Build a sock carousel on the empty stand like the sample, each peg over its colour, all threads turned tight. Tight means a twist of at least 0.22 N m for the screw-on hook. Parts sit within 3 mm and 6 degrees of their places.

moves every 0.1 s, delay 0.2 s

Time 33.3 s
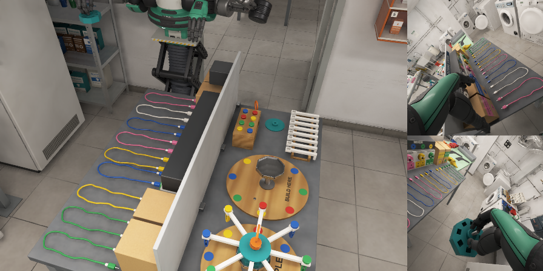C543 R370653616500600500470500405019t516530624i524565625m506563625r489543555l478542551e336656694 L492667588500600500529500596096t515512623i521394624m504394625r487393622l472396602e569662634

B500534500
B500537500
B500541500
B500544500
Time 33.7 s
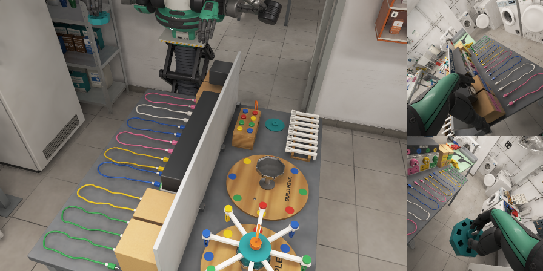C543 R380653612500600500470500405019t515530624i524565625m506563625r489543555l478542551e345656691 L503667584501600499529500596096t515512623i521394624m504394625r487393622l472396602e578662631

B500546500
B500549500
B500552500
B500554500
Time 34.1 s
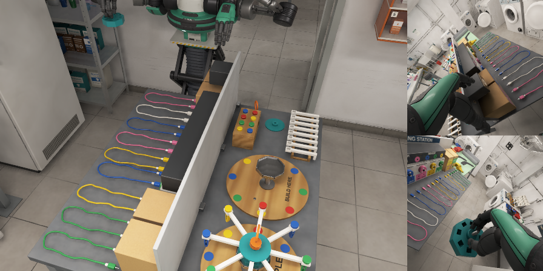C543 R398653607500600500470500405019t515530624i524565625m506563625r489543555l478542551e362656685 L521667579500600500529500596096t515512623i521394624m504394625r487393622l472396602e595662625

B500556501
B500558501
B500560500
B500562500
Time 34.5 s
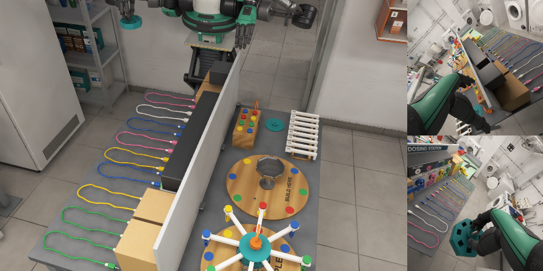C543 R420653600500600500470500405019t515530624i524565625m506563625r489543555l478542551e383656678 L543667572500600500529500596096t515512623i521394624m504394625r487393622l472396602e617662619

B500563500
B500564500
B500565500
B500566500
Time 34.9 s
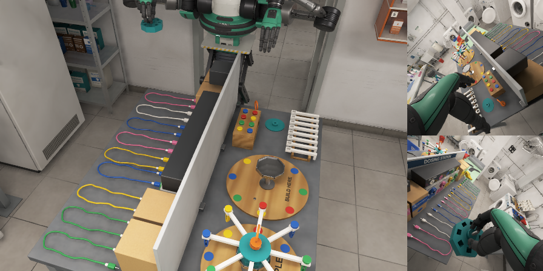C543 R445653592500600500470500405019t515530624i524565625m506563625r489543555l478542551e407656671 L567667564500600500529500596096t515512623i521394624m504394625r487393622l472396602e641662611

B500566500
B500566500
B500567500
B500566500
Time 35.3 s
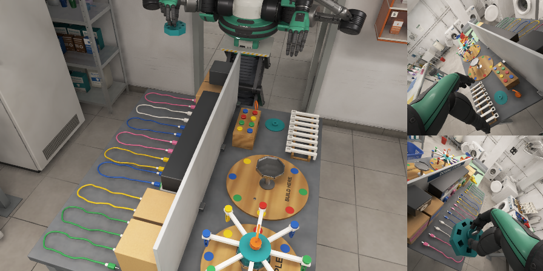C543 R471653584500600500470500405019t515530624i524565625m506563625r489543555l478542551e433656663 L594667556500600500529500596096t515512623i521394624m504394625r487393622l472396602e667662603

B500565500
B500564501
B500564501
B500563500
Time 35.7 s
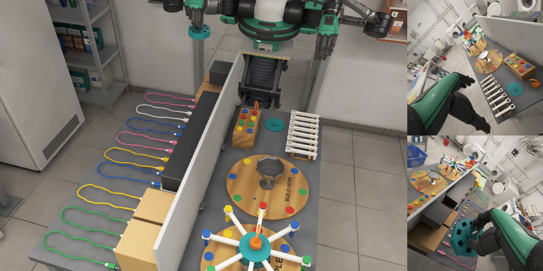C543 R497653575500600500470500405019t515530624i524565625m506563625r489543555l478542551e460656654 L620667548500600500529500596096t515512623i521394624m504394625r487393622l472396602e693662595

B500561500
B500559500
B500557500
B500555500
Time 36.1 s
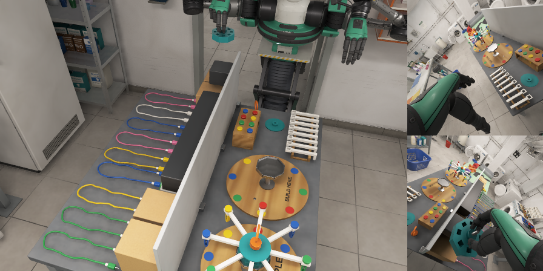C543 R522653567500600500470500404019t515530624i524565625m506563625r489543555l478542551e485656646 L645667540500600500529500596096t515512623i521394624m504394625r487393622l472396602e718662587

B500553500
B500550500
B500548500
B499545500
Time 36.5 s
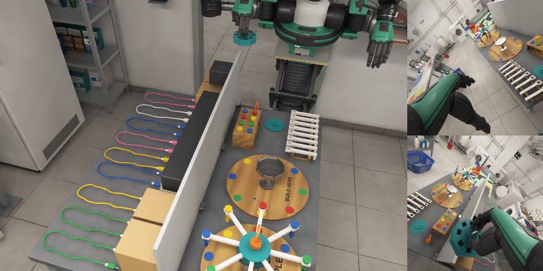C543 R544653561500600500470500404019t515530624i524565625m506563625r489543555l478542551e507656639 L666667533500600500529500596096t515512623i521394624m504394625r487393622l472396602e741662580

B500542500
B500538500
B500535501
B500531500
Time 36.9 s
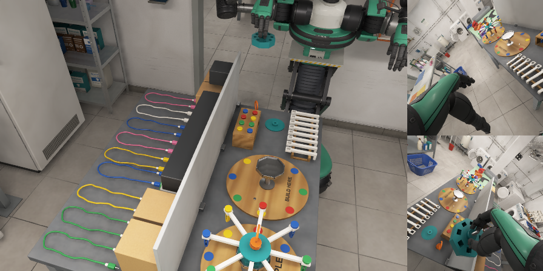C543 R562653555500600500470500404019t515530624i524565625m506563625r489543555l478542551e525656634 L684667528500600500529500596096t515512623i521394624m504394625r487393622l472396602e759662574

B500528500
B500524500
B500521500
B500517500
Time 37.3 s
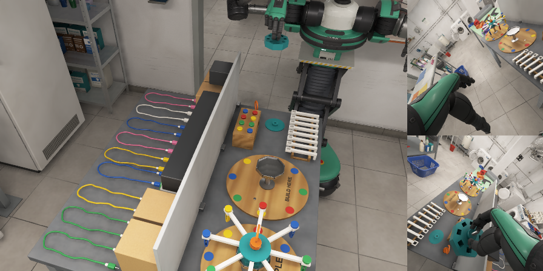C543 R574653551500600500470500404019t515530624i524565625m506563625r489543555l478542551e538656630 L696667524500600500529500596096t515512623i521394624m504394625r487393622l472396602e772662570

B500513500
B500509500
Rt501521494i499488496 B500505500
B500503499
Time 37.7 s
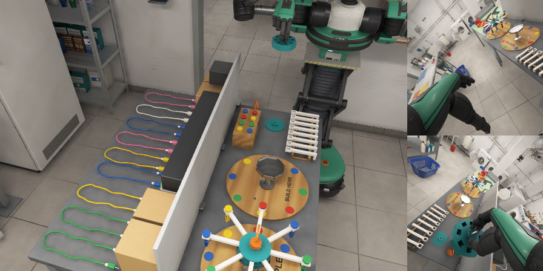C543 R580653549500600500470500404019t515530624i524565625m506563625r489543555l478542551e545656628 L703667522500600500529500596096t515512623i521394624m504394625r487393622l472396602e779662568

B500504495
B500508488
B500513480
Rt503522492 B501518473
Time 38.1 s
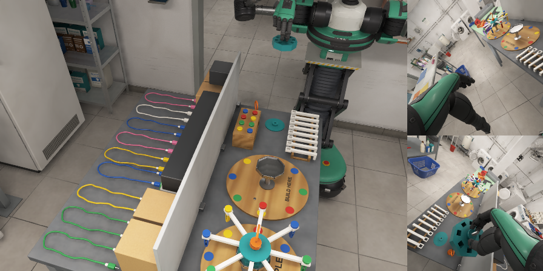C543 R580653550500600500470500405019t514529624i525564625m506563625r489543555l478542551e547656628 L702667522500600499530500595096t515512623i521394624m504394625r487393622l472396602e780662567

B501524466
B501528460
B502532453
B503536447
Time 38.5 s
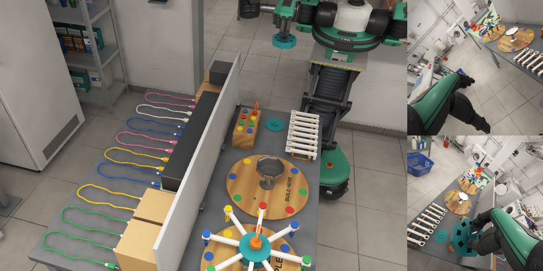C543 R581653555500600500462500408019t514530624i525564625m506563625r489543555l478542551e553656634 L701667517500600499538500593096t515512623i521394624m504394625r487393622l472396602e781662557

Rt504521493 B503540442
B503543437
B503546432
B504550427
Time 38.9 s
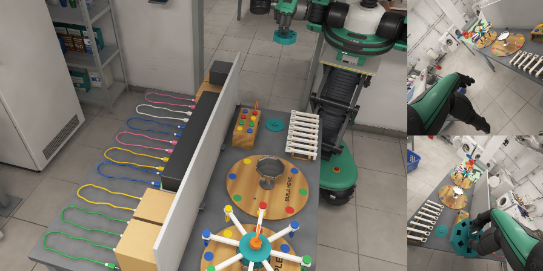C543 R584653566500600500446500416019t515529624i525564625m506563625r489543555l478542551e572656650 L695667506500600499554500584096t515512623i521394624m504394625r487393622l472396602e781662529

B504552423
B505554419
B505556417
B505558415
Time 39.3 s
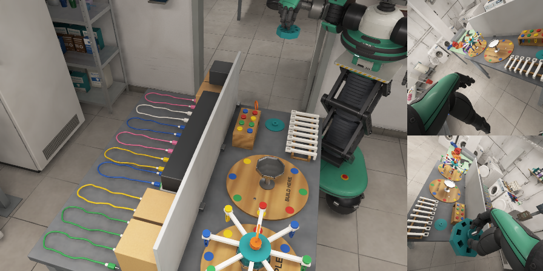C543 R590653576500600500431500428019t515529624i525564625m506563625r489543555l478542551e590656659 L687667497500600499569500573096t515512623i521394624m504394625r487393622l472396602e777662507

B505559413
B506560412
B506561411
B506560411
